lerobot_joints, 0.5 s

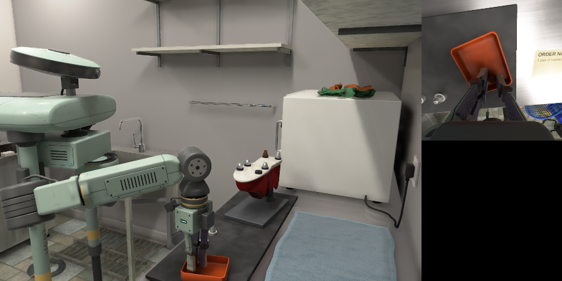R joints 88 104 -73 112 -71 100 -131, 602 -211 957, 0 0 -100, -37 -93 0, 16. Torso joints 617. Base. Camera 779 -895 1406, -19 96 -21, 98 20 0
{"j1.pos": 87.8, "j2.pos": 103.8, "j3.pos": -73.4, "j4.pos": 111.9, "j5.pos": -70.8, "j6.pos": 99.5, "j7.pos": -130.9, "grip.pos": 14, "t1.pos": 616.6, "forward.pos": 0.0, "left.pos": 0.0, "turn_left.pos": 0.0}

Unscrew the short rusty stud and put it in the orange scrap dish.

{"j1.pos": 87.8, "j2.pos": 102.9, "j3.pos": -74.7, "j4.pos": 112.5, "j5.pos": -72.0, "j6.pos": 98.7, "j7.pos": -130.7, "grip.pos": 0, "t1.pos": 616.6, "forward.pos": -0.2, "left.pos": 0.0, "turn_left.pos": 0.0}
